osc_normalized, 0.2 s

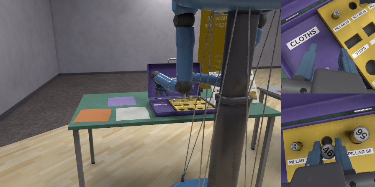R 527 14 93, 57 -1 -82, -2 -100 0, 25. L 460 204 130, 46 -45 -76, -70 -71 0, 43. Base. Camera -1026 626 594, 95 -14 -29, -15 -99 -1

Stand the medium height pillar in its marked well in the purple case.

[0.099, 0.037, -0.068, -0.003, 0.000, -0.009, 1.00, -0.008, 0.019, 0.007, -0.003, -0.005, -0.029, 0.08, 0.000, 0.000, 0.000]
